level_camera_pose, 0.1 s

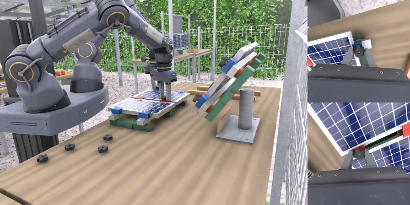R 37 272 993, 0 100 0, -63 0 78, 31. L 1 272 1216, 1 100 0, 75 0 66, 31. Base. Camera 362, -2 29 96, 100 5 0
R509568498500600500437500578031 L500568554501600500575500566031 B500500500

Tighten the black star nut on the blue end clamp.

R509568498500600500480500598000 L500568554501600500597499524000
